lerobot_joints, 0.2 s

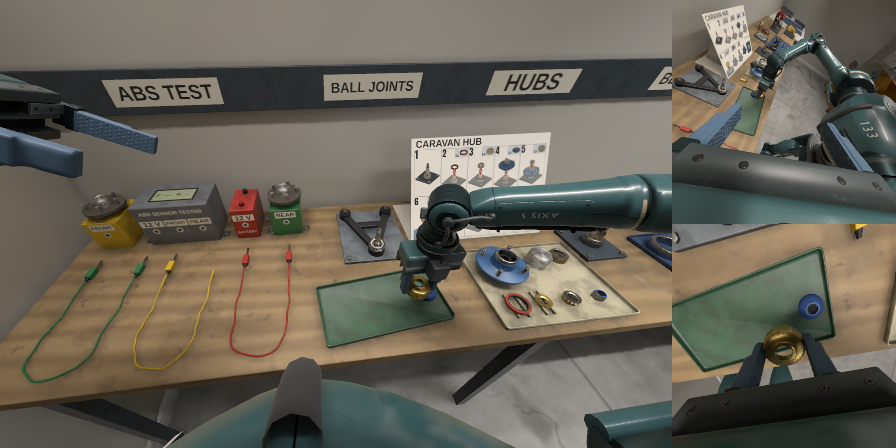R joints 96 54 -113 117 -94 72 62, 393 -221 91, -1 1 -100, 2 -100 -1, 51. L joints 55 52 -10 113 -50 89 -8, 353 174 438, -5 -91 -40, -95 -8 30, 110. Torso joints 442. Base. Camera 112 -10 537, 74 -9 -66, -12 -99 0
{"right_j1.pos": 96.3, "right_j2.pos": 53.9, "right_j3.pos": -112.9, "right_j4.pos": 116.9, "right_j5.pos": -94.1, "right_j6.pos": 72.1, "right_j7.pos": 61.6, "right_grip.pos": 47, "left_j1.pos": 54.7, "left_j2.pos": 51.9, "left_j3.pos": -10.0, "left_j4.pos": 112.7, "left_j5.pos": -50.0, "left_j6.pos": 88.8, "left_j7.pos": -8.2, "left_grip.pos": 100, "t1.pos": 441.7, "forward.pos": 0.0, "left.pos": 0.0, "turn_left.pos": 0.0}

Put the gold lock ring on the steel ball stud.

{"right_j1.pos": 98.0, "right_j2.pos": 51.3, "right_j3.pos": -110.4, "right_j4.pos": 111.0, "right_j5.pos": -89.5, "right_j6.pos": 75.0, "right_j7.pos": 44.3, "right_grip.pos": 38, "left_j1.pos": 54.7, "left_j2.pos": 51.9, "left_j3.pos": -10.0, "left_j4.pos": 112.7, "left_j5.pos": -50.0, "left_j6.pos": 88.8, "left_j7.pos": -8.2, "left_grip.pos": 100, "t1.pos": 441.7, "forward.pos": -0.1, "left.pos": 0.0, "turn_left.pos": 0.0}
